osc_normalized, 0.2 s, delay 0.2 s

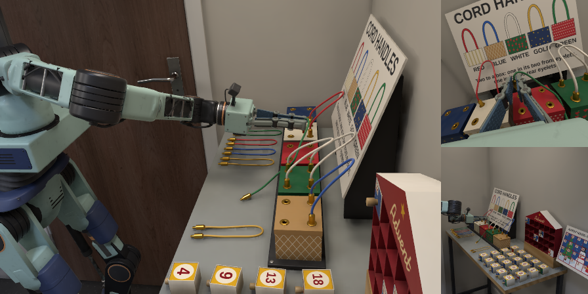R 699 133 156, 99 1 -16, 0 -100 -2, 10. Base. Camera 725 -816 584, -22 86 -45, 98 19 -11

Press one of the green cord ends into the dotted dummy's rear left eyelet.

[0.004, 0.000, -0.052, 0.000, 0.000, 0.000, 0.99, 0.000, 0.000, 0.000]
